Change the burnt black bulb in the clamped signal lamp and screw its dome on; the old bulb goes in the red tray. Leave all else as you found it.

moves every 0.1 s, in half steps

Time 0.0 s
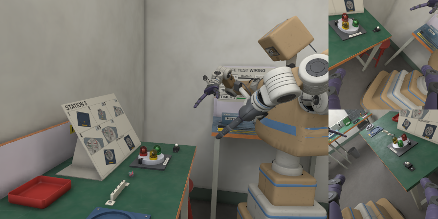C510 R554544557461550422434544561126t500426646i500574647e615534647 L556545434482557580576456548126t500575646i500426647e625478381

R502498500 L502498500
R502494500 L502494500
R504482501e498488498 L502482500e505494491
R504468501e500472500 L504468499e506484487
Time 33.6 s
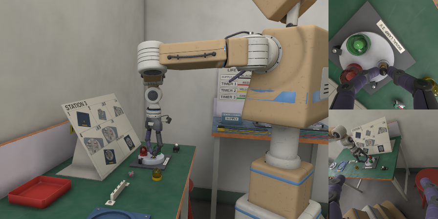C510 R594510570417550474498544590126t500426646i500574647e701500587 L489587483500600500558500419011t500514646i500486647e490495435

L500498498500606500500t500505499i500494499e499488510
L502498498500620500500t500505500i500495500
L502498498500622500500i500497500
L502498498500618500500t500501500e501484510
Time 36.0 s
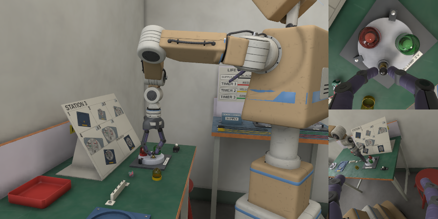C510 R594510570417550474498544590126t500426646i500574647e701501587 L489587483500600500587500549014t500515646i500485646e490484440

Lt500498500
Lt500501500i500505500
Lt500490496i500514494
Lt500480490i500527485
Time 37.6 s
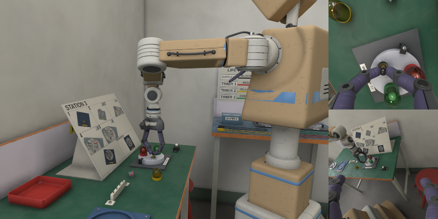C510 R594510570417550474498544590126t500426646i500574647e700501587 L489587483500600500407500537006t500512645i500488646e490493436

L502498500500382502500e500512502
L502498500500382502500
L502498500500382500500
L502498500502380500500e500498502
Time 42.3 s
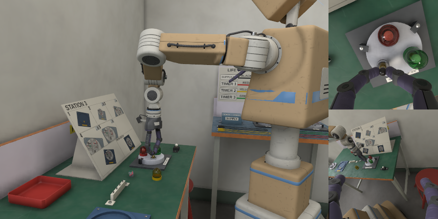C510 R594510570417550474498544590126t500426646i500574647e701501587 L489587483500600500544500590007t500511645i500487646e490487438

L502494498500386500500
L502494498500388500500
L502494498500390500500
L502494498500388500500
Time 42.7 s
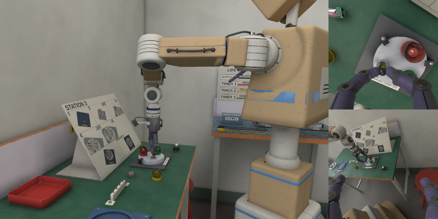C510 R594510570417550474498544590126t500426646i500574647e701500587 L488587483500600500462500593007t500511645i500487646e490491436

L502494498500390500500
L502494498500386500500e500508500
L502494498500390500500
L504494499500388500500
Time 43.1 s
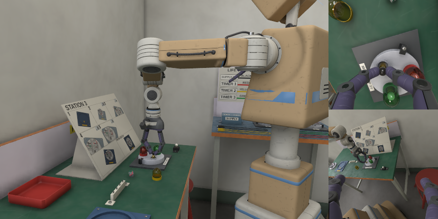C510 R594510570417550474498544590126t500426646i500574647e701500587 L488587483500600500406500535007t500511645i500487646e490494435

L502494500500386500500
L502494500500388500500e501500504
L502494500500388500500e499492510
L502494500500390500500
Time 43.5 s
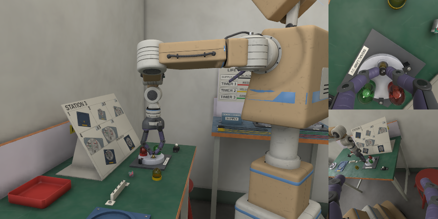C510 R594510570417550474498544590126t500426646i500574647e701501587 L488587483500600500412500453007t500511645i500487646e490494435

L502494500500390500500e501502504
L502494500500390500500e501498504
L502494500500388500500
L502494500500390500500e501494504
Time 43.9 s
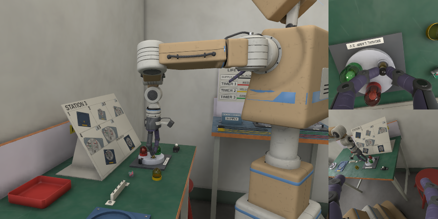C510 R594510570417550474498544590126t500426646i500574647e700501587 L489587483500600500474500403007t500511645i500487646e490495435

L500494500500386500500
L500494500500386500500e501502504
L500492500500390502500e500496502
L500490500500386502500e500492502
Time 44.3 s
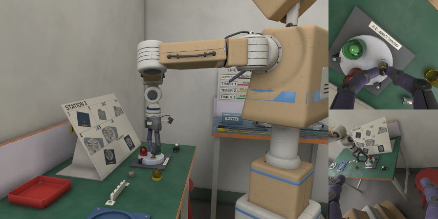C510 R594510570417550474498544590126t500426646i500574647e701501587 L489587483500600500556500417007t500511645i500487646e490495435

L500490498500414500500e500494502
L502496498500458500500
hold
L501498496
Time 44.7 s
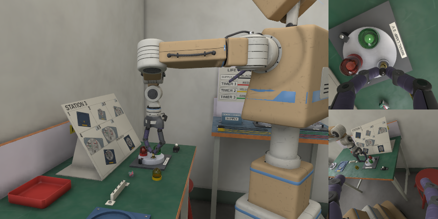C510 R594510570417550474498544590126t500426646i500574647e701500587 L489586484500600500583500445007t500511645i500487646e490494435

hold
L501486496502502502500
L501464496505506505500
L493446481508512515500e497462462
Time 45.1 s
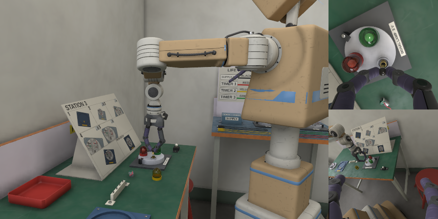C510 R594510570417550474498544590126t500426646i500574647e701500587 L489582483498600501582502443007t500511645i500487646e489492433

L484438454514518528500e502460425
L474450425516524540500e508480394
L462476402511526549500e518502380
L455494389500526546500
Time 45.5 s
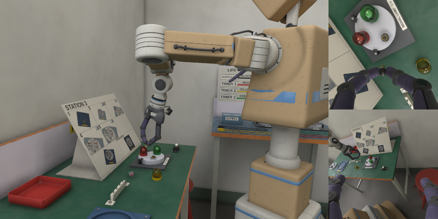C510 R594510570417550474498544590126t500426646i500574647e701500587 L483573472476596512570526434007t500511645i500487646e491487412

L452498387486526532500
L449498390476524519500
L443498393473524512500
L434498398473524510500
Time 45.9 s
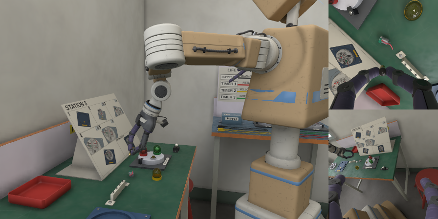C510 R594510570417550474498544590126t500426646i500574647e700501587 L472573448458590509550531419007t500511645i500487646e500491390

L425498407475522509500
L412498417475524509500
L400498435477524509500
L393498456479524509500
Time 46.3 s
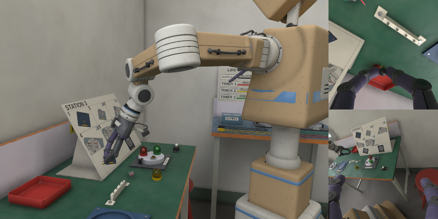C510 R594510570417550474498544590126t500426646i500574647e700501587 L454573429454589501533518407007t500511645i500487646e506492382

L383496474481526509500
L385496487483526510500
L388498493485524510500
L409506498487520512500
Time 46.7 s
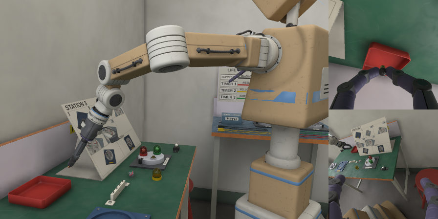C510 R594510570417550474498544590126t500426646i500574647e700501587 L429573423449586498514506401007t500511645i500487646e500492391

L436518501490516514500
L466518501492512513500
L488508504
hold
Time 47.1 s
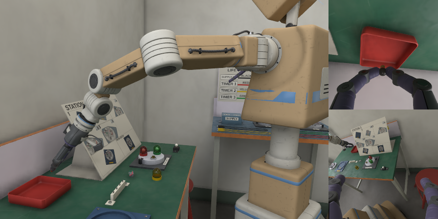C510 R594510570417550474498544590126t500426646i500574647e700500587 L416577422442582497504499400007t500511645i500487646e497494396

hold
hold
hold
hold
L504496501
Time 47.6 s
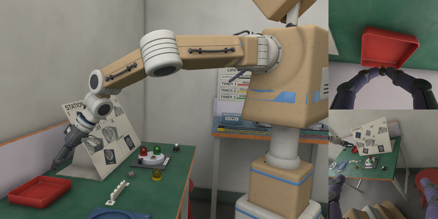C510 R594510570417550474498544590126t500426646i500574647e700500587 L416577423442581498504500400007t500511645i500487646e497494396

hold
L502496502
hold
hold
L500510498
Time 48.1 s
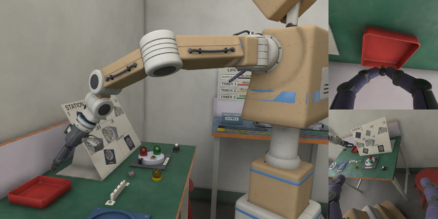C510 R594510570417550474498544590126t500426646i500574647e700500587 L416577423442581498504500400007t500511645i500487646e497494396

L495526495
L493538493e486512528
L491544493
L489544495500500500500
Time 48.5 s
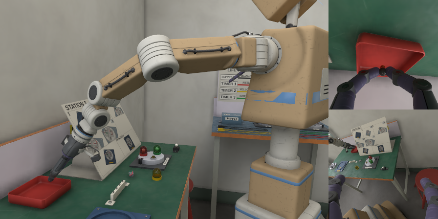C510 R594510570417550474498544590126t500426646i500574647e700501588 L414587422442582497504499400007t500511645i500487646e495497401

L493544493
L495534495
L497524496
L500510498
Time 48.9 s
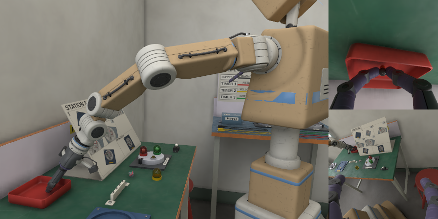C510 R594510570417550474498544590126t500426646i500574647e700501588 L412594421443582497504499400007t500511645i500487646e494502406

L502500500
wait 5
L502496498
hold
hold
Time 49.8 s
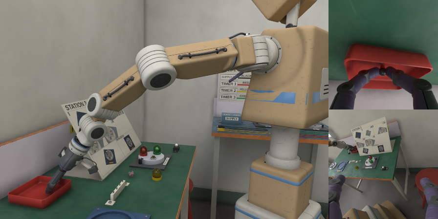C510 R594510570417550474498544590126t500426646i500574647e700501588 L412594421442582497504499400007t500511645i500487646e494502406

hold
Lt500487494i500521490
Lt500499500i500501500
Lt500502500i500498500
Lt500504500i500496500
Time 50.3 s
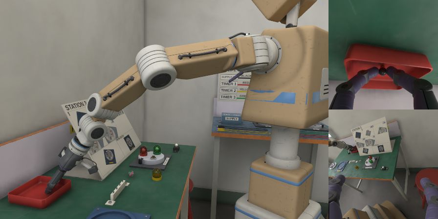C510 R594510570417550474498544590126t500426646i500574647e700501588 L412594421442582497504499400012t500514646i500485647e494502406

Lt500507499i500494499
Lt500507500
Lt500504500i500497500
hold
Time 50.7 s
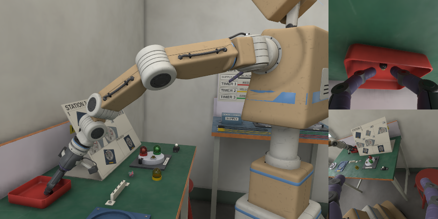C510 R594510570417550474498544590126t500426646i500574647e700501588 L412594421442582497504499400023t500520646i500480646e494502406

L508484499500500498500
L514466500
L527448502497502496500t500499500i500503500
L539432503497506492500t500495499i500508498
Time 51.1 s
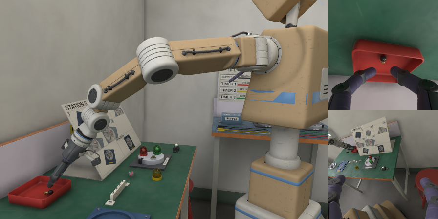C510 R594510570417550474498544590126t500426646i500574647e700501588 L416587421444583497503498400022t500520646i500481646e495498401

L555426503497508492500t500498500i500503499
L571430504495508493500t500501501i500498501
L586446508495508493500t500503501
L598466511495510491500i500497501
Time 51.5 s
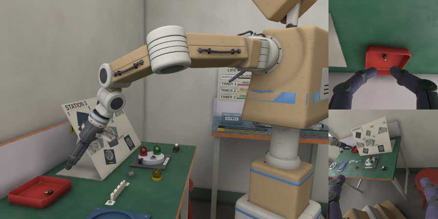C510 R594510570417550474498544590126t500426646i500574647e700501588 L429575422448585498497496400020t500519646i500482647e501493388

L611480515495510491500
L612490525497510490500
L608496540499510490500
L604500554501512490500
